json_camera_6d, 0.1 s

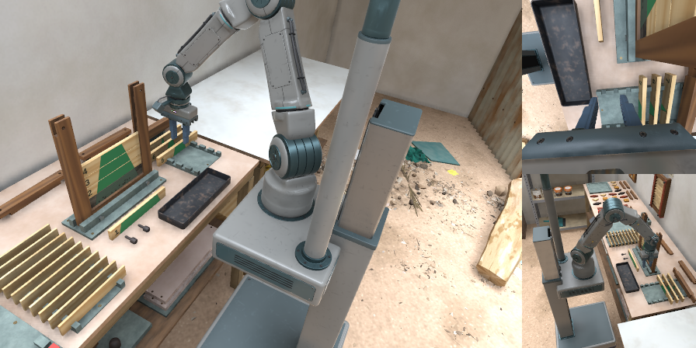R -266 -120 1213, -10 79 61, -88 -35 31, 36. Base. Camera 827, 10 -79 -60
{"arm": {"position": [-0.266, -0.120, 1.213], "rotation": [-0.456, 0.503, -0.734, -0.884, -0.353, 0.307], "gripper": 0.036}, "base": [0.000, 0.000, 0.000]}

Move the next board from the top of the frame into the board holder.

{"arm": {"position": [-0.276, -0.112, 1.158], "rotation": [-0.455, 0.501, -0.737, -0.885, -0.348, 0.309], "gripper": 0.036}, "base": [0.000, 0.000, 0.000]}
